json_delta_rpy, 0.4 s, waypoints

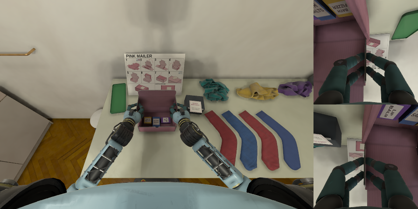R 486 -110 930, 90 14 -40, -17 99 -4, 0, tips 19 -8 128, 19 5 129, -19 5 129, -19 -8 128. L 486 108 930, 90 -15 -41, 18 98 3, 0, tips 19 6 130, 19 -7 130, -19 -7 130, -19 5 130. Base. Head 0 54. Camera 124 0 1466, 58 0 -81, 0 -100 0

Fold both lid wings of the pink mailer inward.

{"right": {"position": {"x": -7.1, "y": 11.2, "z": -6.7}, "rotation": {"roll": 5.0, "pitch": -4.1, "yaw": -17.4}, "grip": 0.01, "thumb": {"thumb_x": -0.1, "thumb_y": 17.4, "thumb_z": -9.5}, "index": {"index_x": 0.0, "index_y": -26.6, "index_z": -18.8}, "middle": {"middle_x": 0.0, "middle_y": -27.3, "middle_z": -19.4}, "ring": {"ring_x": 0.0, "ring_y": 29.6, "ring_z": -20.4}}, "left": {"position": {"x": -6.4, "y": -9.8, "z": -6.2}, "rotation": {"roll": -4.8, "pitch": -4.2, "yaw": 18.0}, "thumb": {"thumb_x": 0.0, "thumb_y": -21.0, "thumb_z": -12.0}, "index": {"index_x": 0.0, "index_y": 32.3, "index_z": -23.8}, "middle": {"middle_x": 0.0, "middle_y": 31.8, "middle_z": -23.0}, "ring": {"ring_x": 0.0, "ring_y": -31.0, "ring_z": -23.0}}, "base": {"forward": 0.1, "left": 0.0, "turn_left": 0.0}}
